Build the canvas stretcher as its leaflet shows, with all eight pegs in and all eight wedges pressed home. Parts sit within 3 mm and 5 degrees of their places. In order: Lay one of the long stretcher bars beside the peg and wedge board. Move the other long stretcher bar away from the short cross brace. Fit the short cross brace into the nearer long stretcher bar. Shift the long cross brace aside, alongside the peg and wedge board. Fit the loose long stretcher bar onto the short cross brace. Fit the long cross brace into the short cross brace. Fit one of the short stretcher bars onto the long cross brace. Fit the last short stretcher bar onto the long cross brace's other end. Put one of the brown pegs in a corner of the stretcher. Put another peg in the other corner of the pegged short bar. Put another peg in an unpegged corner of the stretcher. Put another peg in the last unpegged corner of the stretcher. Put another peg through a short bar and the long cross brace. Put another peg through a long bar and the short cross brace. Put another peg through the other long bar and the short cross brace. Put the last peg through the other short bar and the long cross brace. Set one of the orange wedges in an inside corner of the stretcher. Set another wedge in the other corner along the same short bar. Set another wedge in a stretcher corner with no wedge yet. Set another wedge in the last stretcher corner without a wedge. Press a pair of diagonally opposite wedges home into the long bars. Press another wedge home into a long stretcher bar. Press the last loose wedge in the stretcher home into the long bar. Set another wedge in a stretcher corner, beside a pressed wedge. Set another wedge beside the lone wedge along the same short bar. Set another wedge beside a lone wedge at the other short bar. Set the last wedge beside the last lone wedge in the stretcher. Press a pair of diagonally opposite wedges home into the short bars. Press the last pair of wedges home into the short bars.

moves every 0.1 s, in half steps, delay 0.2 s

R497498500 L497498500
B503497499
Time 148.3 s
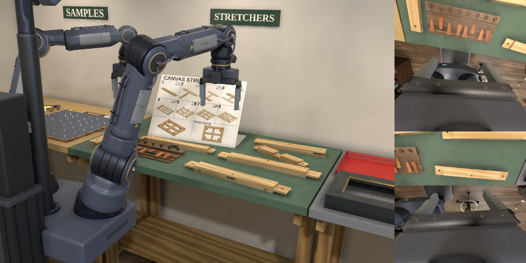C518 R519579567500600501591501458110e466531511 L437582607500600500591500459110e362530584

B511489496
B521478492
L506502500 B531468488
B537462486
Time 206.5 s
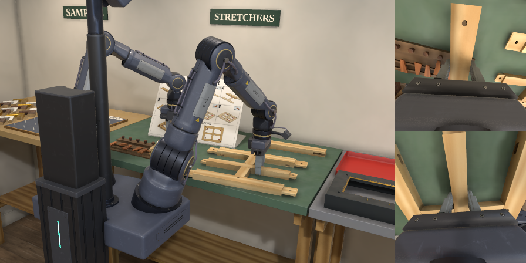C518 R558640576500600500462500408033e513532536 L481627624499600500594501467045e414533605

L548548465498504499500
L521552484
L503542497
L496524502
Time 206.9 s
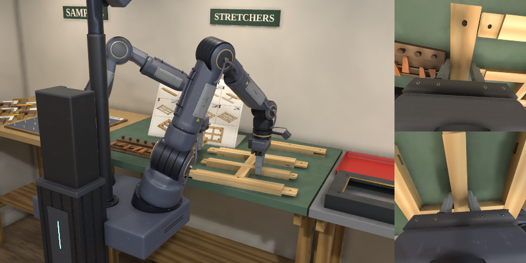C518 R558640575500600500462500408033e513532536 L499635611499600500593501462045e432539602

hold
hold
hold
hold
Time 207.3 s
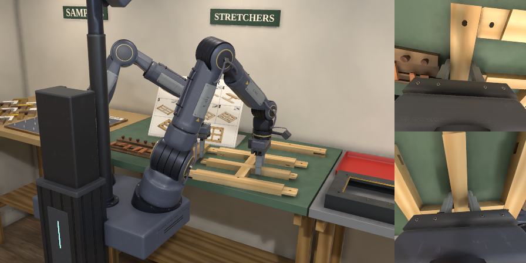C518 R558640575500600500462500408033e513532536 L499640611500600500593501463045e433540603

hold
L497498500
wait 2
L497500500
L500506500498500499500
L503508500
L505504497
L508500494
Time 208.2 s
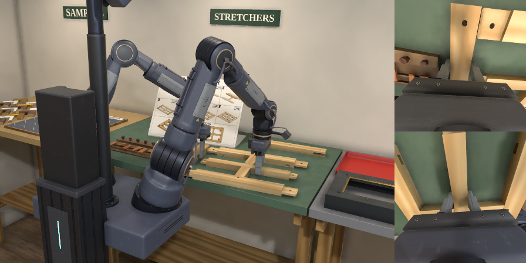C518 R558640575500600500462500408033e513532536 L500641612500600500593500463045e434540603

L508500494
L508502494
L510502495
L510500495
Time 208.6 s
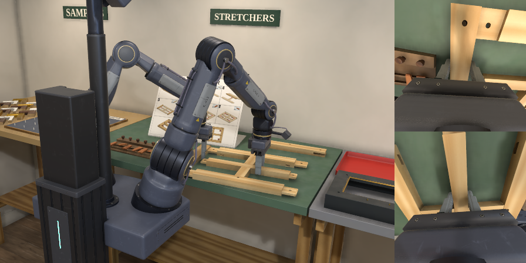C518 R558640575500600500462500408033e513532536 L501641611500600500593500463045e435541603

L510500495
L508500494
L508500494
L508500494
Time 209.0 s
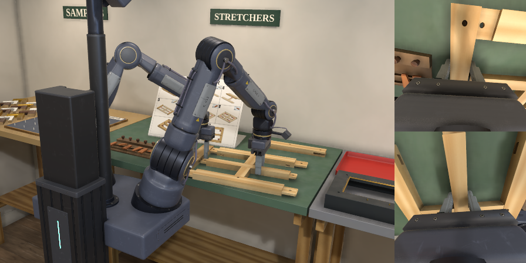C518 R558640575500600500462500408033e513532536 L504641610500600500593500463045e437542602

L510500495
L510500495
L508500494
L508500494
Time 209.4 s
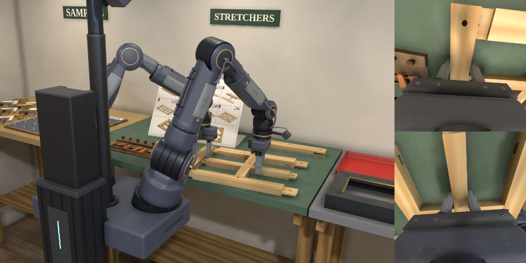C518 R558640575500600500462500408033e513532536 L506641609500600500593500463045e439543602

L511500493
L510500495
L508500494
L508500494
